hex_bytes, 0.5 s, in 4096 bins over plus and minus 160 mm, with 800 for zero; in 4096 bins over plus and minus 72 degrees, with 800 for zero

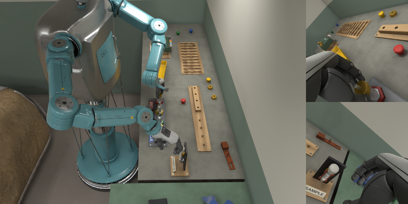R 56 937 663, 0 100 0, 97 0 -25, 42, tips 15 18 124, 24 75 126, 7 76 125. L 24 1044 1110, 0 100 0, -31 0 -95, 25, tips 16 -25 125, 25 -64 126, 7 -64 126. Base. Camera 1139, -1 71 71, 100 1 0

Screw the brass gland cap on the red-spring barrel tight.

8008008008008008008F680080080080080080080080080080F7F78187FC804DB1EC680B73A7C77F08427E27F68357DF800800800
